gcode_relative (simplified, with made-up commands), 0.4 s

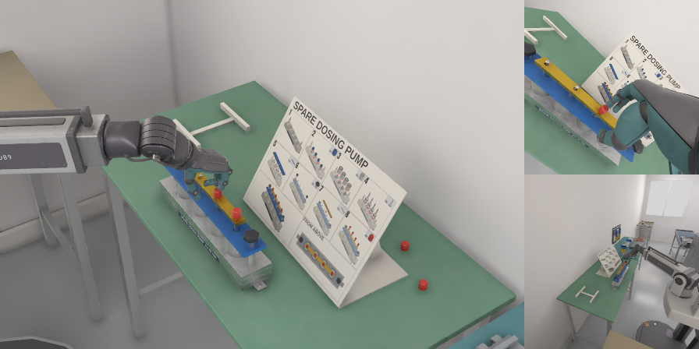R 582 -244 186, 2 0 -100, 99 16 2, 43, tips 15 19 122, 24 77 123, 6 76 123, -8 31 76, -18 32 68. Base. Camera 87 -1389 1220, 38 68 -63, 87 -49 -1

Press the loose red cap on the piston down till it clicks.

G91 G1 X-2.6 Y-1.2 Z-2.5 A-0.2 B0.9 C0.0 S42.3
M100 (ring) 0.2 0.0 1.1
M100 (little) -0.6 0.5 1.9
